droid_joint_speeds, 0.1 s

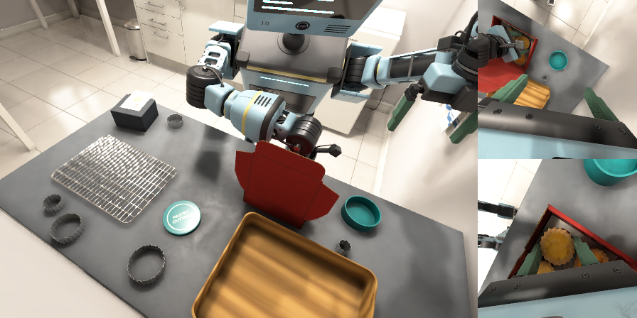R joints 135 -1 -94 74 108 -79 134, 507 116 42, -11 20 -97, 87 50 1, 61. L joints 169 37 -100 70 -63 116 -144, 539 293 329, 0 0 -100, 0 100 0, 110. Torso joints 247. Base. Camera 982 3 628, -65 -12 -75, -24 97 6

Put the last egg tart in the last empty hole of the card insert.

[-0.04, 0.01, -0.02, 0.01, -0.03, 0.03, 0.00, 0.30, 0.00, -0.01, 0.00, -0.01, 0.00, 0.00, 0.00, 0.00, -0.001, 0.000, 0.000, 0.00]
